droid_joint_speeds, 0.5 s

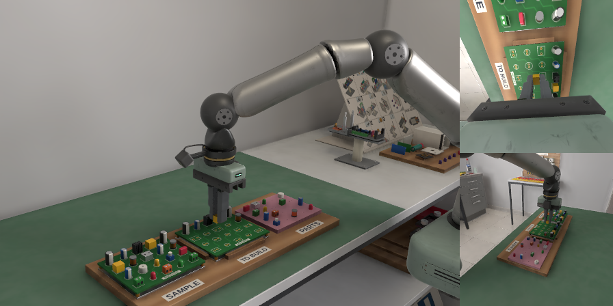R joints -50 46 11 68 -9 67 -29, 400 531 929, 0 -1 -100, 100 0 0, 13. Torso joints 477. Camera -306 1200 1397, 67 -67 -32, -70 -72 3

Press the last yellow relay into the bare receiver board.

[-0.09, 0.33, -0.01, -0.55, -0.02, 0.21, 0.01, 1.00, 0.000]
